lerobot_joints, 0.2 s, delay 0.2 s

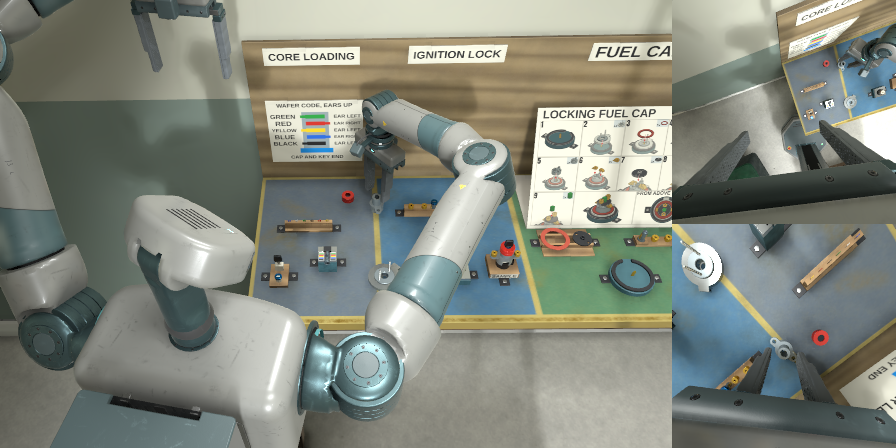R joints 100 25 -111 75 -76 76 86, 720 -171 63, 0 0 -100, 63 78 0, 46. L joints 149 22 -124 76 142 -100 41, 560 174 501, 0 0 -100, 0 -100 0, 128. Torso joints 663. Base. Camera -317 -287 1133, 64 14 -75, 19 -98 -2
{"right_j1.pos": 100.2, "right_j2.pos": 24.5, "right_j3.pos": -111.4, "right_j4.pos": 74.7, "right_j5.pos": -76.1, "right_j6.pos": 76.1, "right_j7.pos": 85.8, "right_grip.pos": 36, "left_j1.pos": 149.0, "left_j2.pos": 22.1, "left_j3.pos": -124.0, "left_j4.pos": 75.7, "left_j5.pos": 141.8, "left_j6.pos": -100.0, "left_j7.pos": 41.4, "left_grip.pos": 100, "t1.pos": 662.5, "forward.pos": 0.0, "left.pos": 0.0, "turn_left.pos": 0.0}

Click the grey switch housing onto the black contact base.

{"right_j1.pos": 98.6, "right_j2.pos": 24.1, "right_j3.pos": -113.2, "right_j4.pos": 74.5, "right_j5.pos": -76.7, "right_j6.pos": 73.3, "right_j7.pos": 85.8, "right_grip.pos": 36, "left_j1.pos": 149.0, "left_j2.pos": 22.2, "left_j3.pos": -124.0, "left_j4.pos": 76.0, "left_j5.pos": 141.8, "left_j6.pos": -99.9, "left_j7.pos": 41.5, "left_grip.pos": 100, "t1.pos": 663.7, "forward.pos": 0.1, "left.pos": 0.0, "turn_left.pos": 0.0}
